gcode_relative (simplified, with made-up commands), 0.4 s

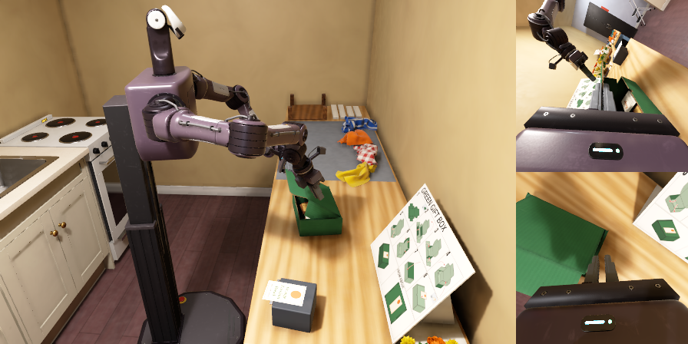R 563 -123 185, 43 9 -90, 46 -88 13, 10. L 487 109 175, -2 -100 0, -33 1 -94, 2. Base. Camera 326 -1267 870, 2 89 -45, 100 -4 -4

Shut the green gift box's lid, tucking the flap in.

T1 G91 G1 X31.1 Y51.6 Z-13.2 A-5.4 B8.8 C12.2 S4.6
T2 G91 G1 X-5.2 Y0.3 Z-16.5 A-0.6 B-15.8 C0.0 S0.2
